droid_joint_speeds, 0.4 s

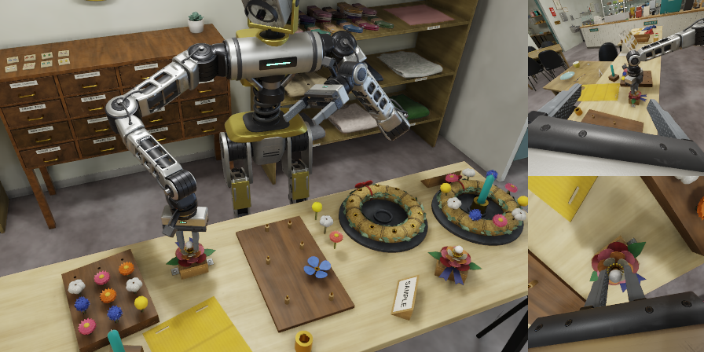R joints 72 57 -87 86 81 -78 -134, 473 -344 94, 0 -1 -100, -29 -96 1, 27. L joints 43 27 -31 138 -124 69 -7, 387 -12 391, 47 -83 -29, -86 -36 -37, 110. Torso joints 467. Base. Camera 1310 -348 975, -76 19 -62, 24 97 0

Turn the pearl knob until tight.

[-0.01, 0.00, 0.01, 0.00, 0.00, 0.00, -1.04, 0.76, 0.00, 0.00, 0.00, 0.00, 0.00, 0.00, 0.00, 0.00, 0.000, 0.000, 0.000, 0.000]
